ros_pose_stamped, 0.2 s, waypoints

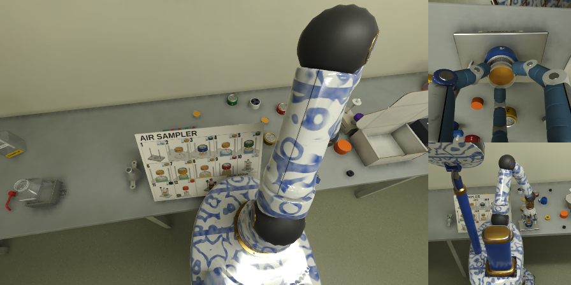R 265 -195 68, 0 0 -100, 43 90 0, 34, tips 0 -22 146, 23 14 146, -22 13 146. Base. Head -6 60. Camera 6 144 780, 50 -5 -87, -10 -99 0
pose: {position: {x: 0.2647, y: -0.1951, z: 0.0680}, orientation: {x: -0.221, y: -0.975, z: -0.001, w: 0.002}}
gripper: {position: 0.0336}
thumb: {thumb_x: 0.0000, thumb_y: -0.0223, thumb_z: 0.1461}
index: {index_x: 0.0227, index_y: 0.0137, index_z: 0.1463}
middle: {middle_x: -0.0220, middle_y: 0.0132, middle_z: 0.1459}
base: {forward: 0.0000, left: 0.0000, turn_left: 0.000}
head: {pan: -0.104, tilt: 1.049}

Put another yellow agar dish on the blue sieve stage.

pose: {position: {x: 0.2647, y: -0.1951, z: 0.0608}, orientation: {x: -0.216, y: -0.976, z: 0.000, w: 0.001}}
gripper: {position: 0.0195}
thumb: {thumb_x: 0.0000, thumb_y: -0.0140, thumb_z: 0.1426}
index: {index_x: 0.0120, index_y: 0.0073, index_z: 0.1423}
middle: {middle_x: -0.0131, middle_y: 0.0070, middle_z: 0.1419}
base: {forward: 0.0002, left: 0.0008, turn_left: 0.000}
